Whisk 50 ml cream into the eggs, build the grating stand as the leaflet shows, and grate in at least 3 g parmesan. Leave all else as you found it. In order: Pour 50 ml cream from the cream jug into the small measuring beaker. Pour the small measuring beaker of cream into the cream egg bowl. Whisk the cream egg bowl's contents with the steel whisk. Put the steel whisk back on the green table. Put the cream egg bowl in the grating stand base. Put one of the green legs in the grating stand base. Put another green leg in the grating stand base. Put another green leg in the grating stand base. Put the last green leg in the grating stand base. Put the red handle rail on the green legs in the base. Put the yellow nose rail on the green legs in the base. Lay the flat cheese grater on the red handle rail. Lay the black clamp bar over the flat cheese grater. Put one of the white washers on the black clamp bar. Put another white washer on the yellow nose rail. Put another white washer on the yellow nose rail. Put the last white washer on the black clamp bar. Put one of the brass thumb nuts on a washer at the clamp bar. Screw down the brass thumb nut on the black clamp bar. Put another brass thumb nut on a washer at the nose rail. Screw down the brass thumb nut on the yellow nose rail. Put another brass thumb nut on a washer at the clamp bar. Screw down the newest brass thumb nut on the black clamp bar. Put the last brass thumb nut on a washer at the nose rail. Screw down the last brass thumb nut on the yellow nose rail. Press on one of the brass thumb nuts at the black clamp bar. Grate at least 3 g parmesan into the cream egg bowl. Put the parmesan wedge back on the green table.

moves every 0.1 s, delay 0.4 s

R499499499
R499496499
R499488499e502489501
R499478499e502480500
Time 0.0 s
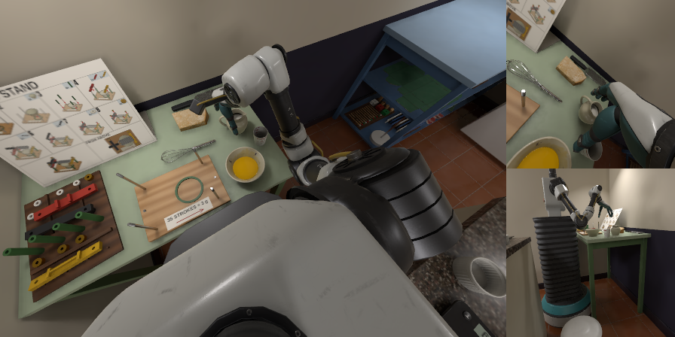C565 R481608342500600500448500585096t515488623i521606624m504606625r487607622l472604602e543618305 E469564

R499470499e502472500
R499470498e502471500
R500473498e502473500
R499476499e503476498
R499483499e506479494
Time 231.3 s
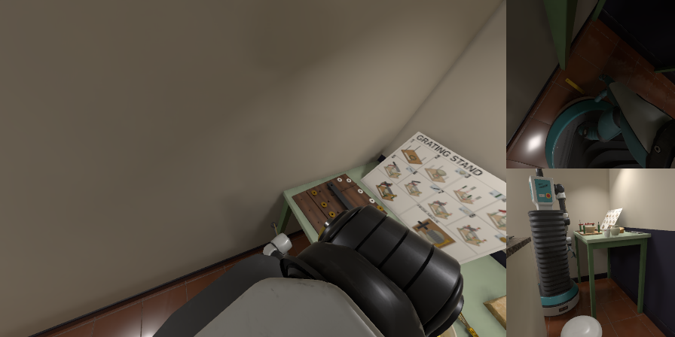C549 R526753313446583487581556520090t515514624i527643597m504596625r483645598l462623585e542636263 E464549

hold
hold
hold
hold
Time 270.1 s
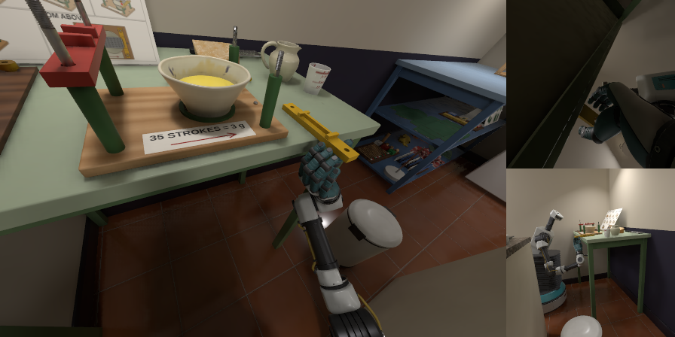C546 R546545311504400499409497458051t515513624i521580625m504578625r487577622l472578609e575620246 E483517

R503501492
R507504485
R511506476
R514505471
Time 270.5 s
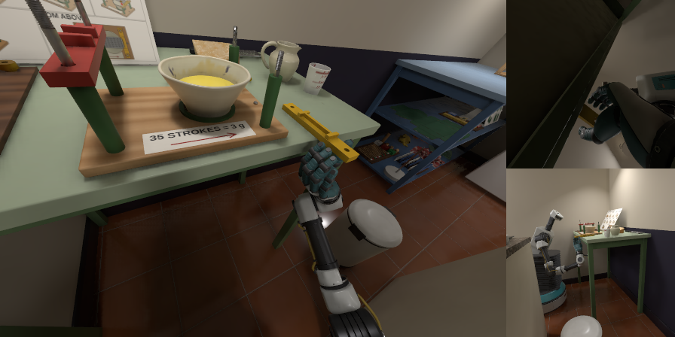C546 R546545311504400499409497458051t515514624i521580625m504579625r487580622l472582609e575620246 E483517

R517503464
R519500459
R521498455501500500500
R520497457
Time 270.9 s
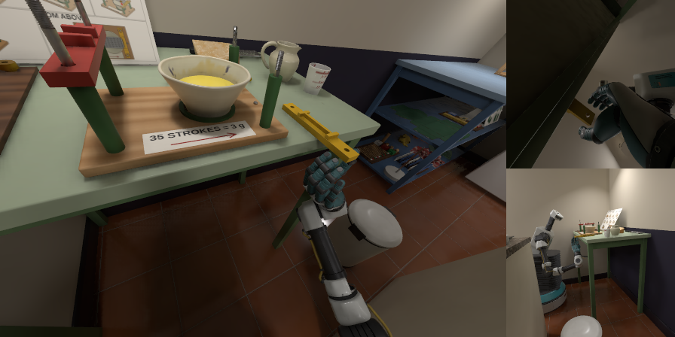C546 R549547304504400499409497458051t515514624i521580625m504579625r487580622l472582609e583620238 E483517

R514497470
R506498486
R501498500
R501499499
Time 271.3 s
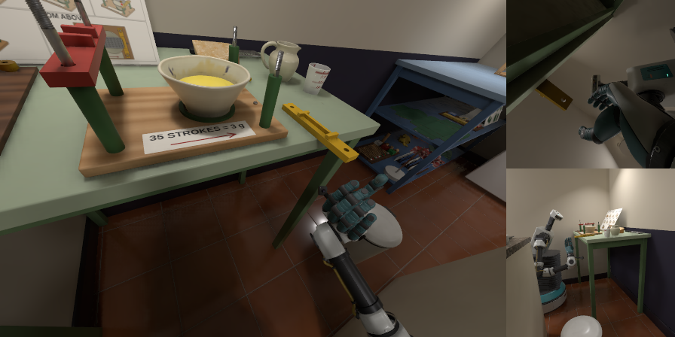C546 R557547288504400499409497458051t515514624i521580625m504579625r487580622l472582609e604610223 E483517

R500498498500500500500
hold
hold
R499498498
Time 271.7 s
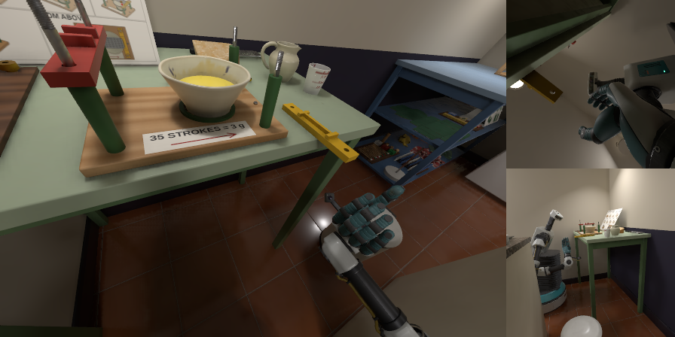C546 R558547286505400498409497458051t515514624i521580625m504579625r487580622l472582609e607607222 E483517

R496498497
R493498495
R491498495
R493498496
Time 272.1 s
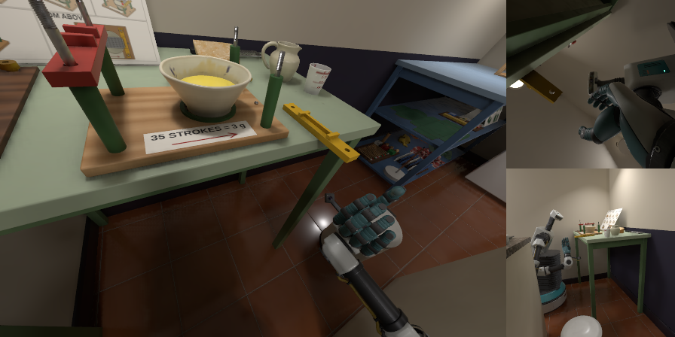C546 R558547286505400498409496458051t515514624i521580625m504579625r487580622l472582609e608607222 E483517

hold
hold
hold
R494498491
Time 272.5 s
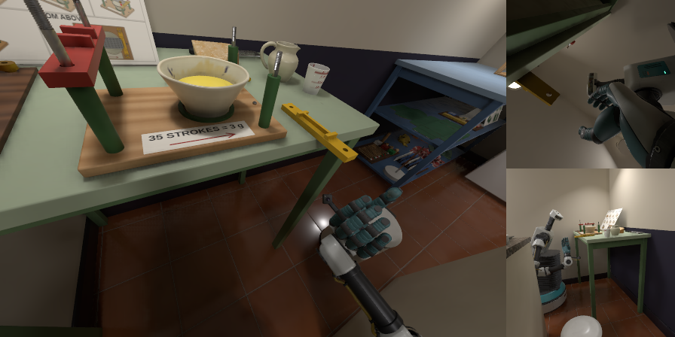C546 R556547285504400498409497458051t515514624i521580625m504579625r487580622l472582609e605609221 E483517

R488497482
R481496472
R477495467
R473496463
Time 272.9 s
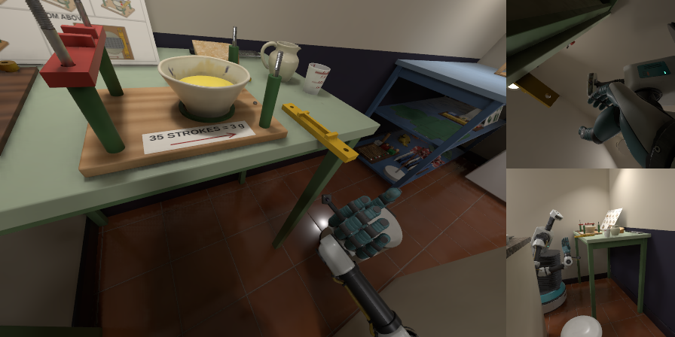C546 R555547285504400498409497458051t515514624i521580625m504579625r487580622l472582609e605610221 E483517

R472496460
R471496459
R472496461
R481497474
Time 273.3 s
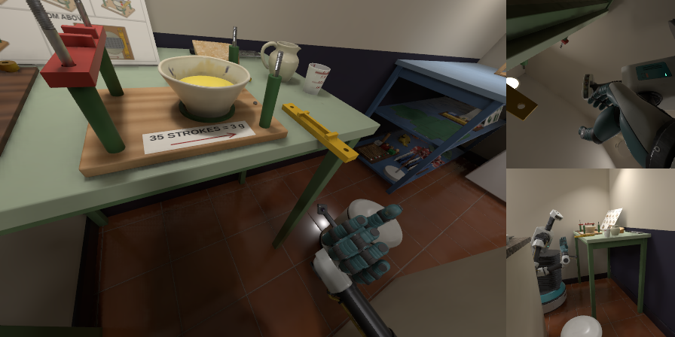C546 R547546273505400499409496458051t515514624i521580625m504579625r487580622l472582609e599615212 E483517

R491498488
hold
hold
hold
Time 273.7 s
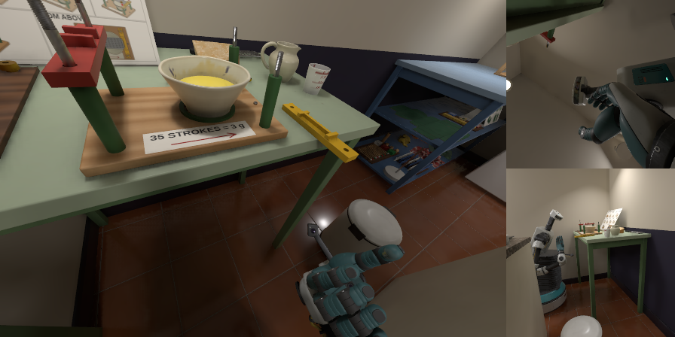C546 R538545261505400499409496458051t515514624i521580625m504579625r487580622l472582609e585622201 E483517

R499498499
hold
R499496499
R499493498e498495500
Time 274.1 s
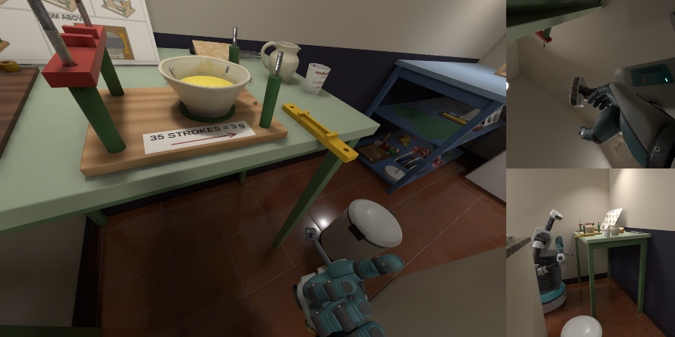C546 R538545259504400498409497458051t515514624i521580625m504579625r487580622l472582609e581623199 E483517

R500488498e497490500
R500484497501500500500e496485499
R500482498e495482499
R499479499e494478499
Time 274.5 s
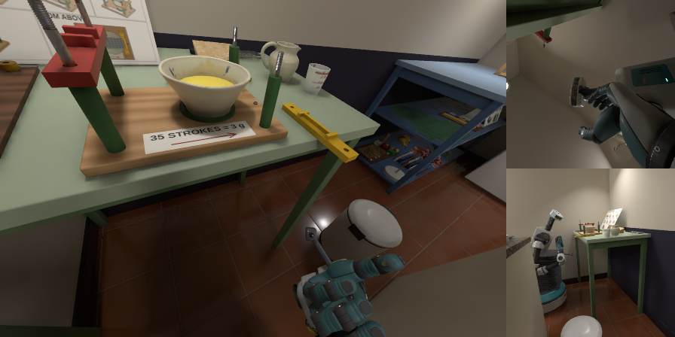C546 R537545259504400498409497458051t515514624i521580625m504579625r487580622l472582609e581623199 E483517

R499475498e494474498
R500472498501500500500e494473499
R500469498e495473501
R499470500e495473501
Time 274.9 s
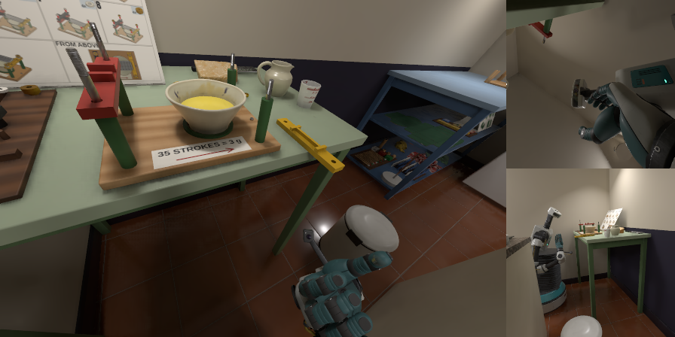C543 R536549265505400498410497457051t515514624i521580625m504579625r487580622l472582609e578627204 E483517

R499472499e495472499
R499473499e496472498
R500474499e497472498
R499474499e496473498
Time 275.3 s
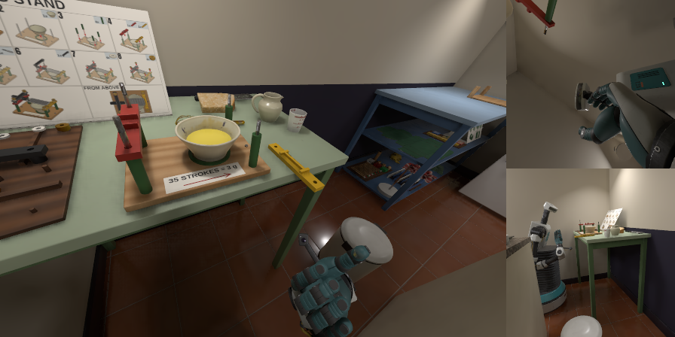C539 R534552271505400497410497456051t515514624i521580625m504579625r487580622l472582609e575633212 E483517

R499476499e496473497
R499476499e496473497
R499475499e498472498
R500475499e497472498
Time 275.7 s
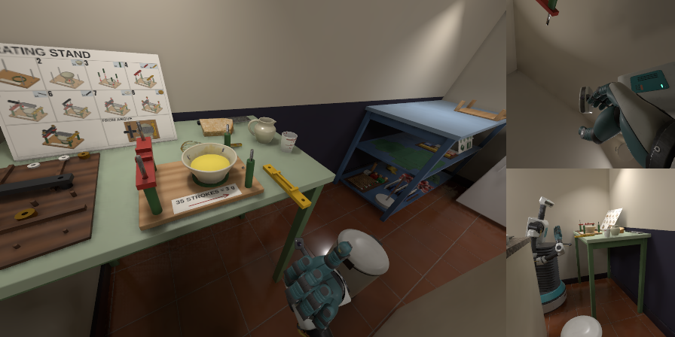C535 R531557280505400497410497456051t515514624i521580625m504579625r487580622l472582609e570636220 E483517

R500474499e498472498
R499475499e498473498
R499475499e498473498
R499475499e498474498
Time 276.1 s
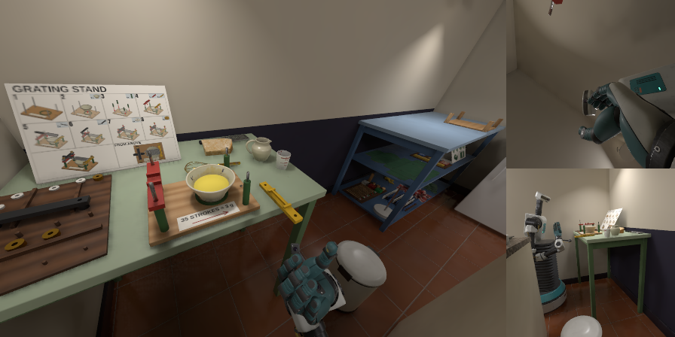C532 R529561287505400497411497455051t515514624i521580625m504579625r487580622l472582609e567640226 E483517

R499475499e499474499
R499475499e499474499
R499476499e499474498
R499476499e499474498
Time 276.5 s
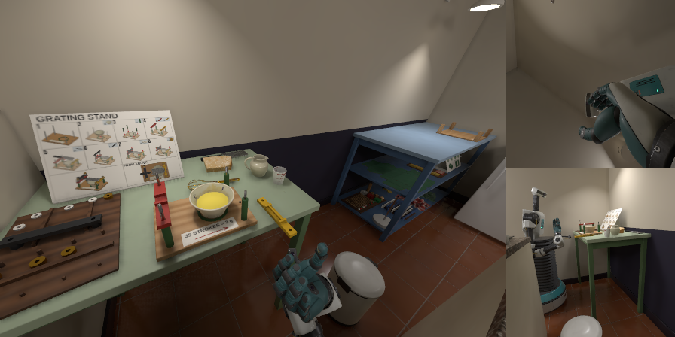C528 R527565294505400497411497455051t515514624i521580625m504579625r487580622l472582609e563641233 E483517

R499475499e499474499
R499474499e499474499
R499475500e499474499
R499475500499500500500e500474499
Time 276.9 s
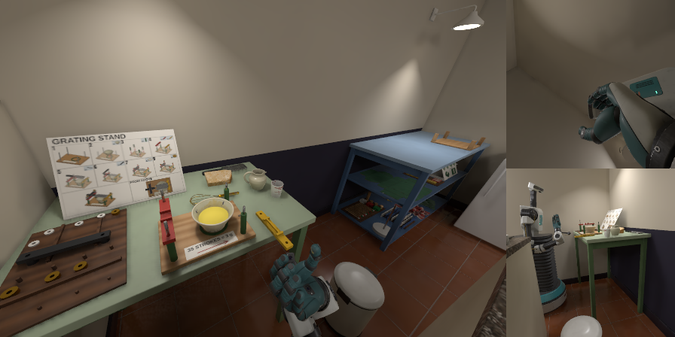C526 R525568300505400497411497455051t515514624i521580625m504579625r487580622l472582609e561643239 E483517

R499476499e500475498
R499476499e500475498
R499476499e500474499
R499475499e501474500
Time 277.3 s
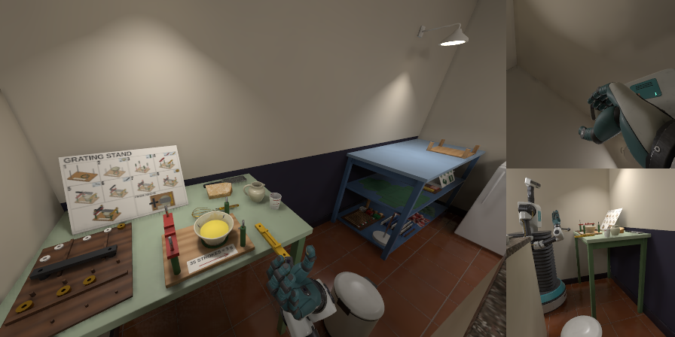C524 R523570306505400497411497455051t515514624i521580625m504579625r487580622l472582609e558644244 E483517

R499475499e501475500
R499475500e501475500
R499476500e501475500
R499475500e501475500
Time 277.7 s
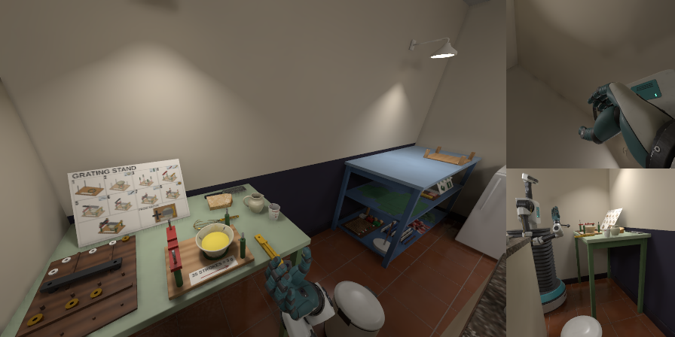C522 R522571310505400498411497454051t515514624i521580625m504579625r487580622l472582609e556646247 E483517

R499476500e501475499
R499476500e501475499
R499476499e501475499
R498476499e501475499
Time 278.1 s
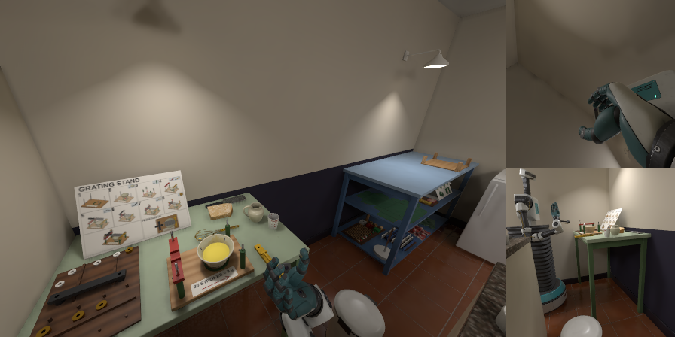C520 R520572314505400498411497454051t515514624i521580625m504579625r487580622l472582609e555646251 E483517

R498476500e501475499
R498476500e501475499
R499478500e501475498
R499481500e501475497
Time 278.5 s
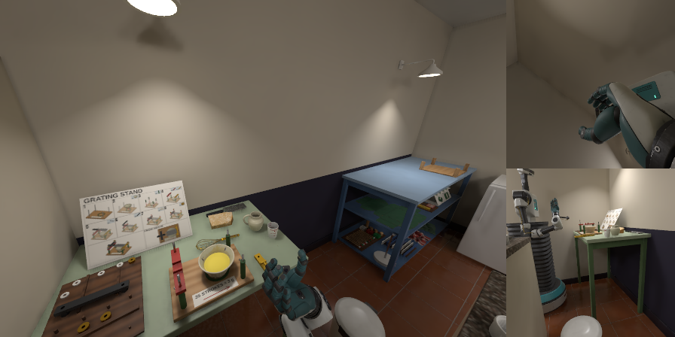C519 R520573317505400498411497454051t515514624i521580625m504579625r487580622l472582609e553646254 E483517

R499485500e502479497
R499489500499500499500e502486498
R499493500e502493499
hold
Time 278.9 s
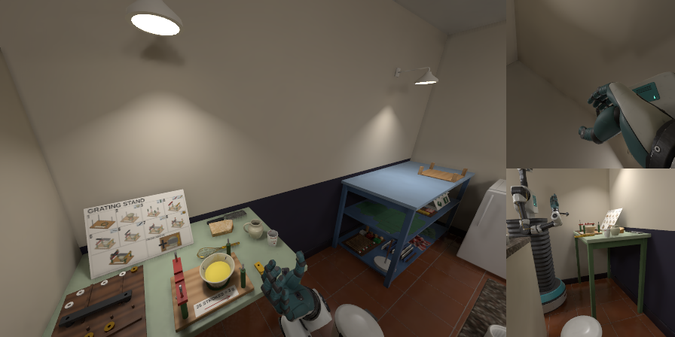C518 R519575319505400498411497454051t515514624i521580625m504579625r487580622l472582609e553648255 E483517

hold
hold
E501503
E507521
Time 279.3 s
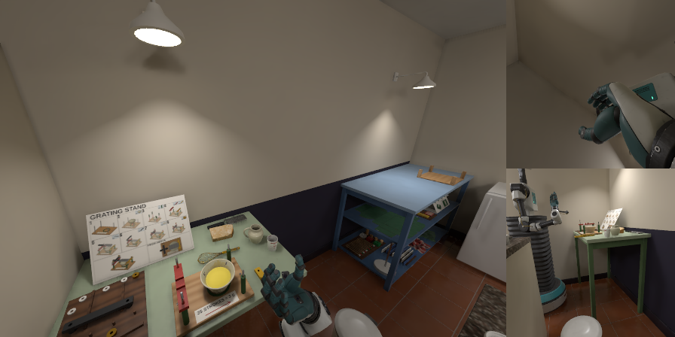C518 R519577320504400499411497454051t515514624i521580625m504579625r487580622l472582609e553647255 E483517

E518551
E530583
E538603
E538603
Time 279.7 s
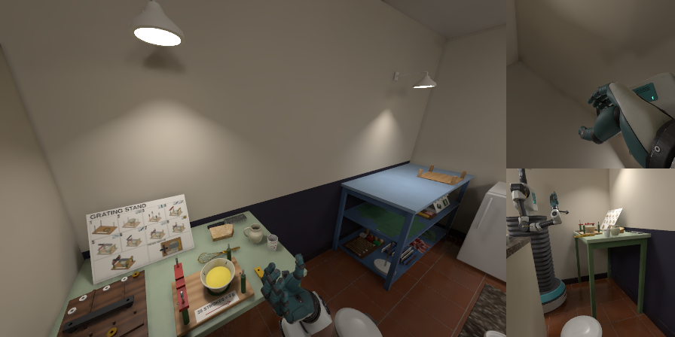C519 R519576320504400499411497455051t515514624i521580625m504579625r487580622l472582609e553646255 E483518

E529580
hold
hold
hold
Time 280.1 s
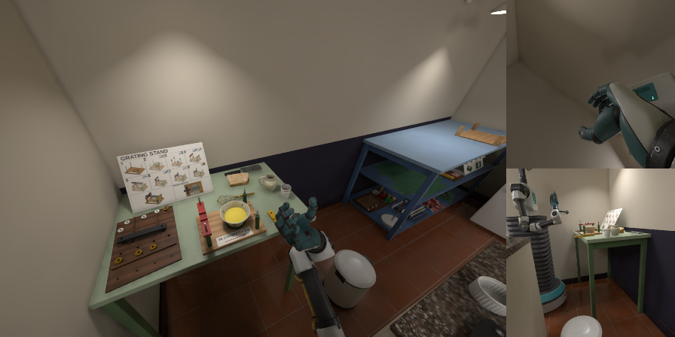C536 R529569318504400498406497465051t515514624i521580625m504579625r487580622l472582609e556639250 E490536

hold
hold
hold
hold
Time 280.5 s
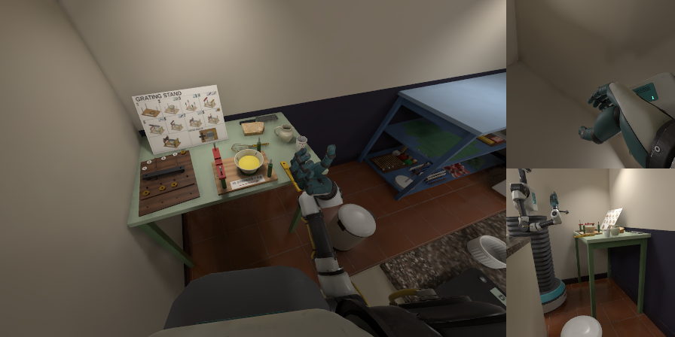C549 R536565318504400498404497473051t515514624i521580625m504579625r487580622l472582609e557635248 E494548

hold
R500498501
R502497504498501501500
R506497509496501502500
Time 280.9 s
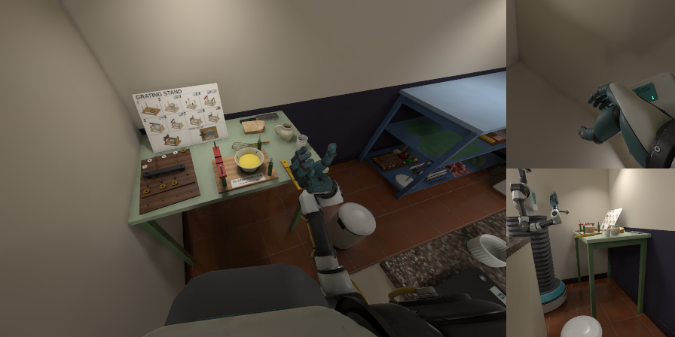C549 R537565318504400498404497473051t515514624i521580625m504579625r487580622l472582609e557635248 E494549

R510496514493502503500
R514496518491502504500
R517496522489503504500
R520497526487503505500
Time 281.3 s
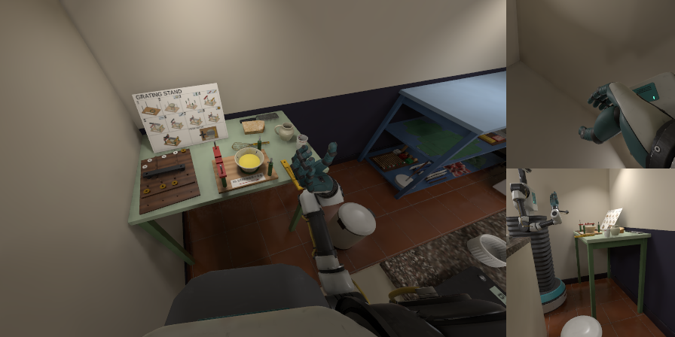C549 R538564319505400500404495474051t515514624i521580625m504579625r487580622l472582609e558635248 E494549

R524497531484503506500
R527499535482503507500
R530501539480503507500
R532504542478503507500
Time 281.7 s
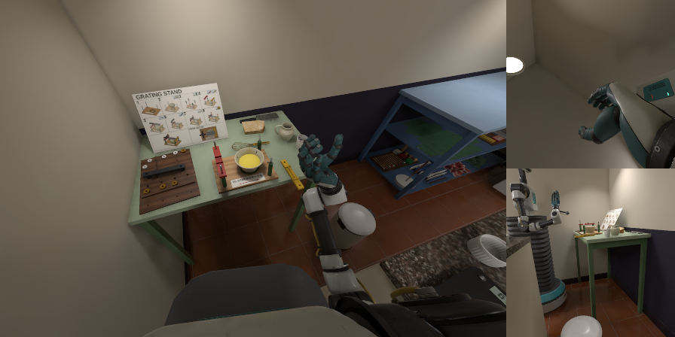C549 R543563326509401511403488477051t515514624i521580625m504579625r487580622l472582609e561634249 E494549

R535507545475503508500
R536512546473503508500
R537517547471503508500
R536522547470502508500
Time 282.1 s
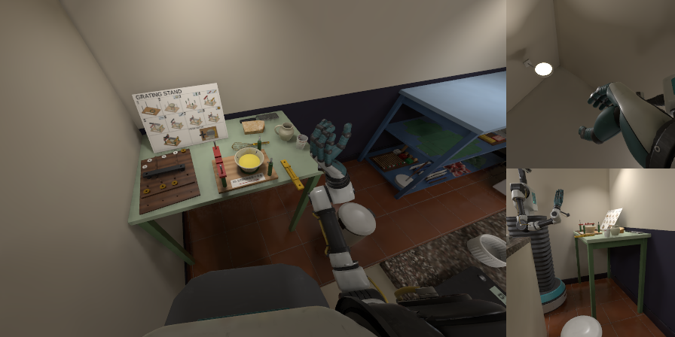C549 R556564343519409536404474487051t515514624i521580625m504579625r487580622l472582609e569632250 E494549

R535527546469501509500
R534532544467501509500
R532537541466500509500
R530541537465499508500
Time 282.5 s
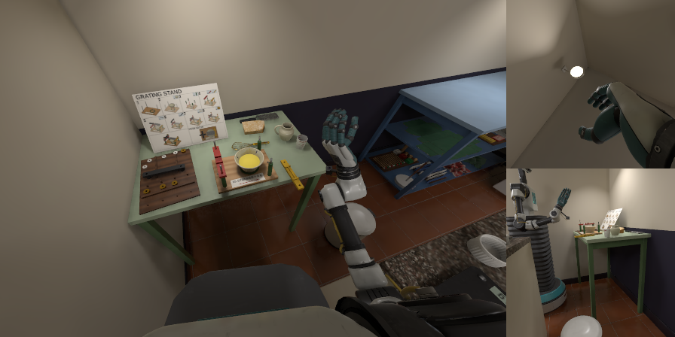C549 R570571362529429564407463501051t515514624i521580625m504579625r487580622l472582609e579628251 E494549

R527545531464498508500
R523547525464498508500
R519549518463497508500
R516547511464496508500
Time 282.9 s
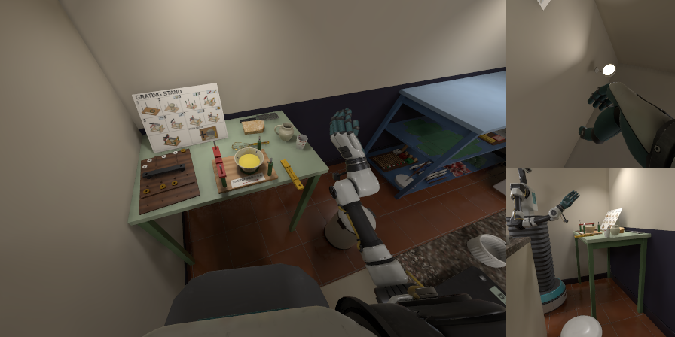C549 R583586378535465587412457518051t515514624i521580625m504579625r487580622l472582609e588623252 E494549

R512541505464495509500
R510534500465495511500
R508525496466495513500
R507518491467496513500
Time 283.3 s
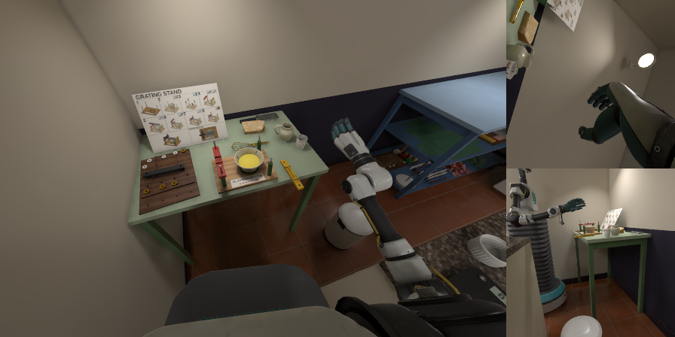C549 R590603386533506594415460533051t515514624i521580625m504579625r487580622l472582609e595618253 E494549

R504512486469496513500
R503508482470497513500
R502503479471497512500
R501497478473498511500
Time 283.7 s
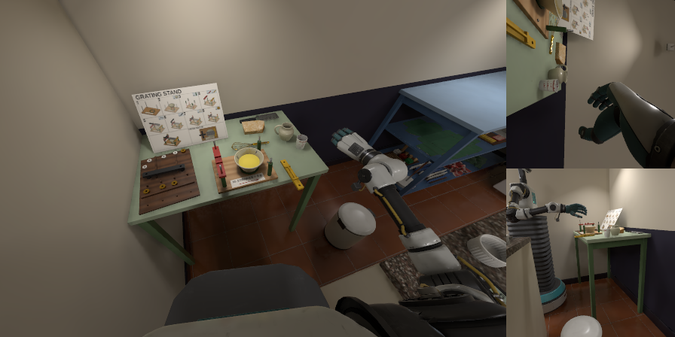C549 R594619385522554581418465545051t515514624i521580625m504579625r487580622l472582609e606606256 E494549

R501492477475499511500
R501488478477500510500
R501484478479500510500
R500483479481500509500
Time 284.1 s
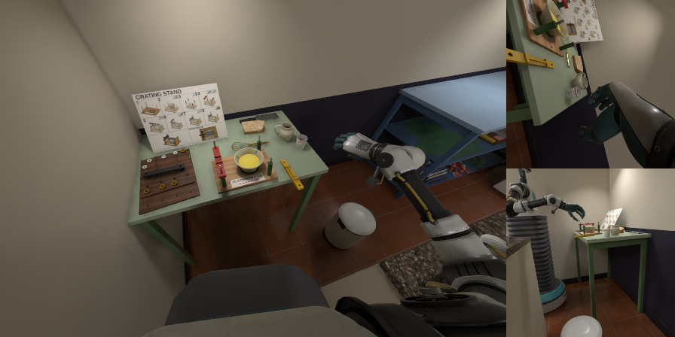C549 R595623378510580559421471553051t515514624i521580625m504579625r487580622l472582609e611598259 E494549

R501483480483500508500
R500484481485500506500
R500484484487500505500
R500486486489500504500
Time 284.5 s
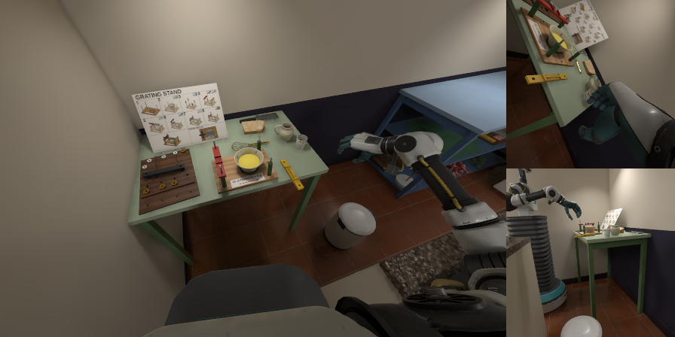C549 R595619369498594533424477561051t515514624i521580625m504579625r487580622l472582609e616590261 E494549

R500489489492500503500
R500492492495500501500
R499495495497500501500
hold
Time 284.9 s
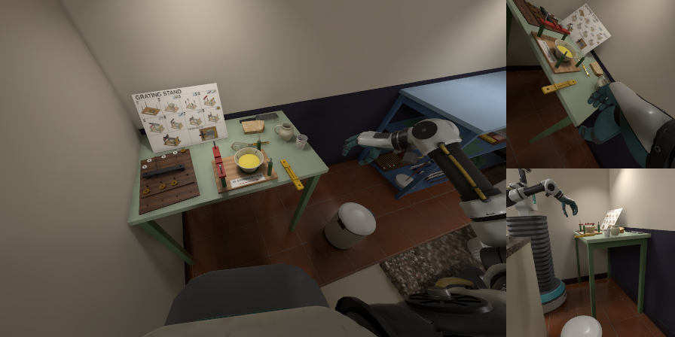C549 R595613361489599513426483565051t515514624i521580625m504579625r487580622l472582609e619582262 E494549

hold
hold
hold
hold
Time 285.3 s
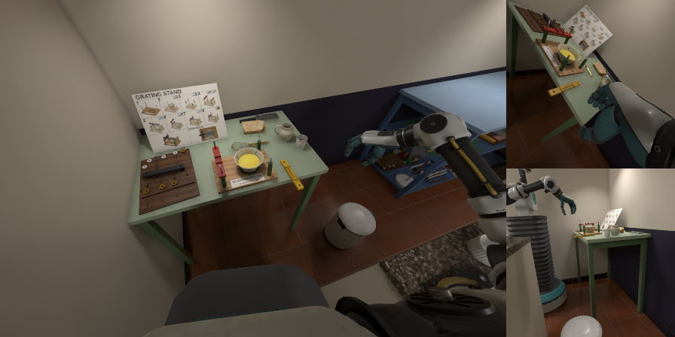C549 R596612359488599508426485565051t515514624i521580625m504579625r487580622l472582609e619581262 E494549

R499499500
R499499501
hold
hold
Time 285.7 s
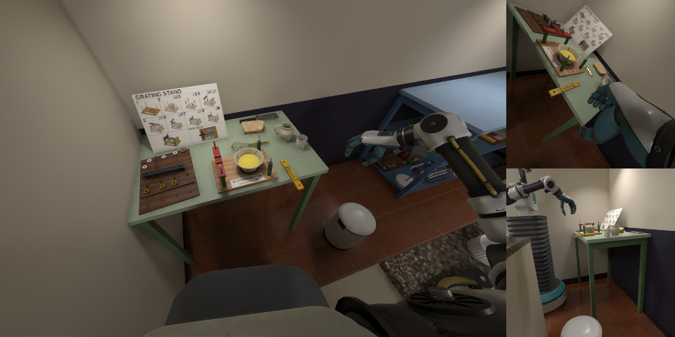C549 R596612359488599508426485566051t515514624i521580625m504579625r487580622l472582609e619581262 E494549

R499498499
hold
R498499498t500505500i500495500m500495500r500495500l500495500
R498503496
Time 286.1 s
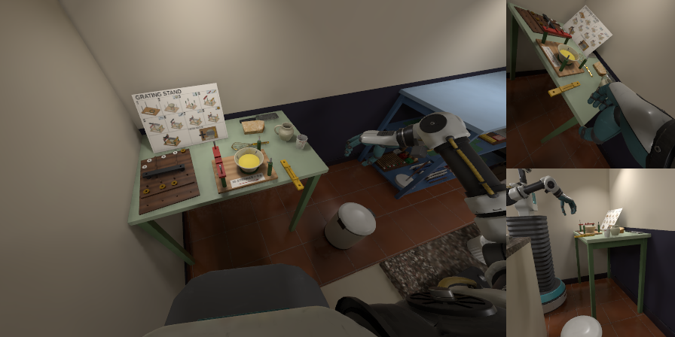C549 R596612359488599508426485565051t515514624i521580625m504579625r487580622l472582609e619582263 E494549

R498505494t500505500i500495500r500495500
R498504495t500506500m500499500
Rt500500501
Rt500505500i500496500m500498500
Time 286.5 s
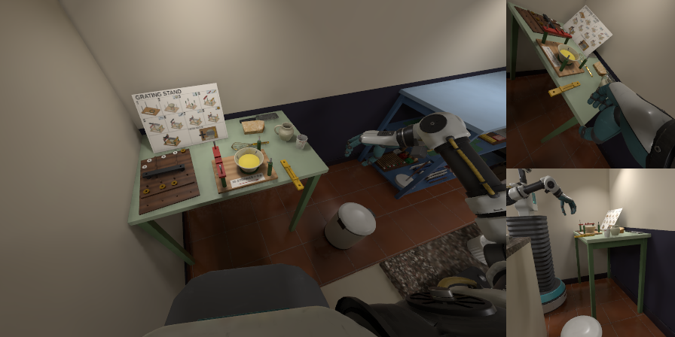C549 R596612359488599508426485565046t515516624i521577625m504577625r487578622l472579609e619581263 E494549

Rt500499500i501500500m500499500
Ri500501500
R499495500m500501500e500497500
R499487499e499491500
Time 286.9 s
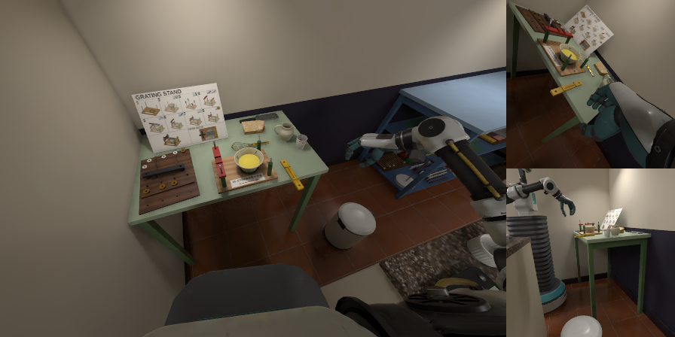C549 R595614358488599508426485565039t515520625i521574625m504574625r487574622l472577609e620579261 E494549

R499479499e499483500
R499476499e499479500
R499479499e498482501
R499487500e499489501
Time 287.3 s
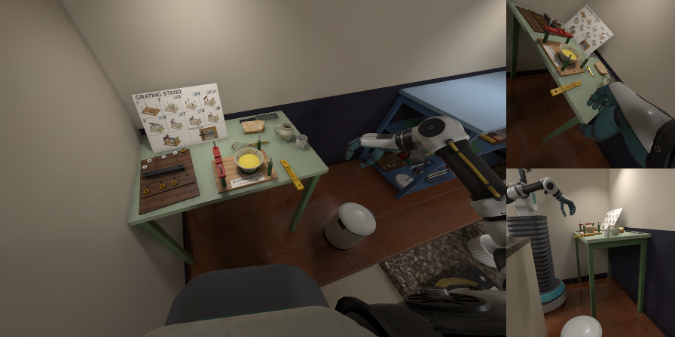C549 R595614358488599508426485566039t515520624i521574625m504574625r487574622l472577609e620580261 E494549

hold
hold
hold
hold
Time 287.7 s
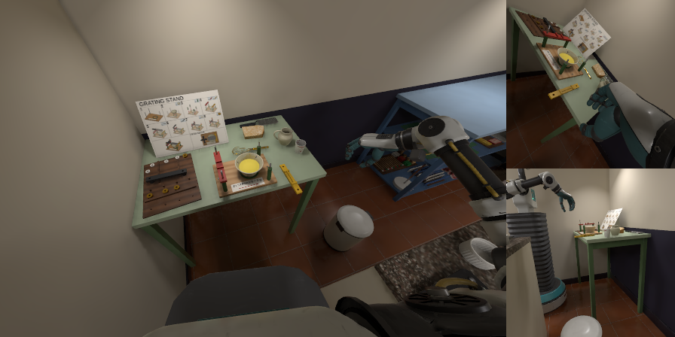C549 R595613358488599508426485565039t515520624i521574625m504574625r487574622l472577609e620581261 E494549

hold
B500499502
B502497510
B506493523
